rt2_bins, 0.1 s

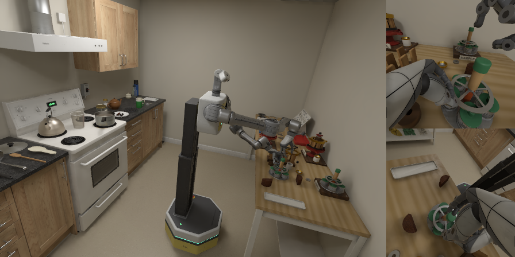R 682 49 1050, 38 10 -92, -78 -49 -38, 45, tips 14 20 134, 25 81 136, 7 82 135, -11 43 71. L 643 106 904, 21 -62 -76, -95 -31 -1, 0, tips 19 -43 119, 21 -55 120, 7 -49 68, -11 -47 60. Base. Camera 287 -1555 1772, -22 90 -37, 96 28 9

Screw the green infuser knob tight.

0 123 129 128 129 135 135 144 128 128 128 128 128 128 128 128 128 128 128 128 128 128 128 128 128 128 255 128 128 128 128 128 128 128 128 128 128 128 128 128 128 128
